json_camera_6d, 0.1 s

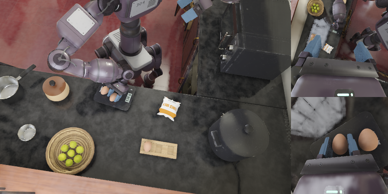R -186 -2 1213, -48 78 40, -77 -60 22, 43. L 155 -350 841, -77 42 48, -6 -80 60, 94. Camera 1157, 7 -42 -90
{"right": {"position": [-0.186, -0.002, 1.213], "rotation": [-0.414, 0.205, -0.887, -0.772, -0.595, 0.223], "gripper": 0.043}, "left": {"position": [0.155, -0.350, 0.841], "rotation": [-0.632, -0.433, -0.643, -0.065, -0.797, 0.600], "gripper": 0.094}}

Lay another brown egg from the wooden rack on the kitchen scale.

{"right": {"position": [-0.186, -0.002, 1.213], "rotation": [-0.414, 0.205, -0.887, -0.772, -0.595, 0.223], "gripper": 0.061}, "left": {"position": [0.155, -0.350, 0.841], "rotation": [-0.632, -0.433, -0.643, -0.064, -0.797, 0.600], "gripper": 0.094}}
